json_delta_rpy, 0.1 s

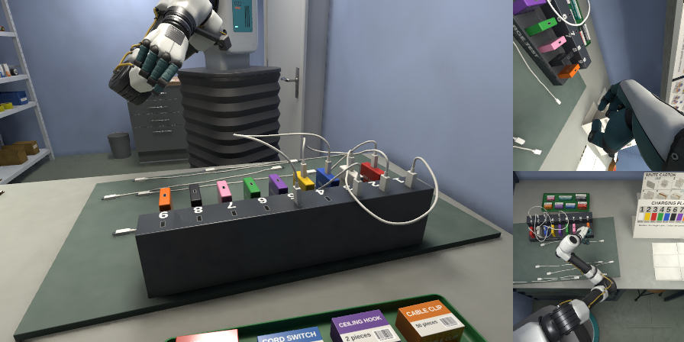R 366 -493 261, -26 -50 -83, 90 -44 -1, 8, tips 17 30 107, 18 63 108, 6 43 74, -10 40 66, -21 39 60. Base. Camera 951 -746 347, -69 61 -39, 67 74 -2

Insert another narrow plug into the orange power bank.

{"arm": {"position": {"x": -0.5, "y": -0.4, "z": 0.0}}, "base": {"forward": -6.0, "left": -7.2, "turn_left": -2.9}}
